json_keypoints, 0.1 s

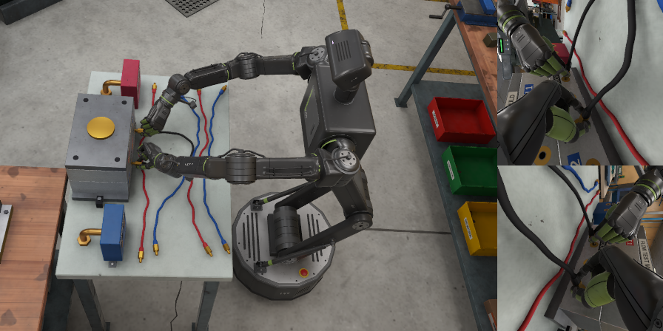R 667 -110 56, 70 -1 -72, 1 100 0, 4, tips 15 34 124, 15 61 125, 7 46 62, -10 43 55, -22 42 50. L 671 34 54, 69 -2 -73, 2 100 0, 4, tips 16 -33 124, 17 -59 125, 6 -45 62, -10 -43 55, -22 -42 51. Base. Camera 550 1049 1620, -15 -54 -83, -99 5 14
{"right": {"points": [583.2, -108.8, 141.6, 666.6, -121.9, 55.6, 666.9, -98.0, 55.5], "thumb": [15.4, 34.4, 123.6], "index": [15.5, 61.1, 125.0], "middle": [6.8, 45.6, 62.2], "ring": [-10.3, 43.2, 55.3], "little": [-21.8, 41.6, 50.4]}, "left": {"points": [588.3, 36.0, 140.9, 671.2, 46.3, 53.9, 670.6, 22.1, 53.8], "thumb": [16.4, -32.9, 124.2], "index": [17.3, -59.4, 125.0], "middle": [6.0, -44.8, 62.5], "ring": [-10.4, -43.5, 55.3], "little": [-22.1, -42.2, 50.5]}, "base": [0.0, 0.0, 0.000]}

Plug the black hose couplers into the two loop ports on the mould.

{"right": {"points": [585.5, -108.9, 142.0, 669.1, -120.1, 56.1, 669.3, -100.1, 56.0], "thumb": [17.4, 53.4, 116.6], "index": [18.5, 44.1, 118.0], "middle": [6.7, 45.7, 62.5], "ring": [-10.4, 43.3, 54.9], "little": [-21.3, 41.6, 50.7]}, "left": {"points": [589.8, 35.6, 141.0, 672.6, 43.8, 54.0, 672.1, 23.8, 53.9], "thumb": [17.7, -51.2, 117.9], "index": [18.8, -45.0, 119.6], "middle": [6.0, -44.7, 62.6], "ring": [-10.6, -43.2, 55.3], "little": [-21.8, -42.4, 50.3]}}
